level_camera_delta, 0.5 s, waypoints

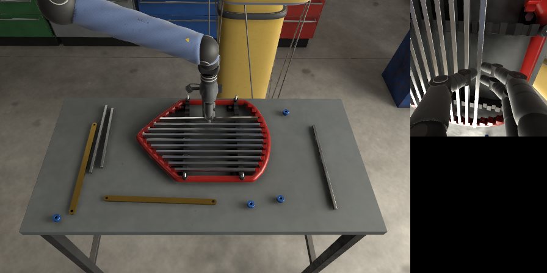R 25 983 814, 2 99 -15, -1 15 99, 4, tips 0 -14 176, 15 13 177, -15 13 178. Base. Camera 1881, 1 81 59, 100 -1 0

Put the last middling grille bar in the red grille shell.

R500500501500500500505t500498500i500502500m500502500 B500500500
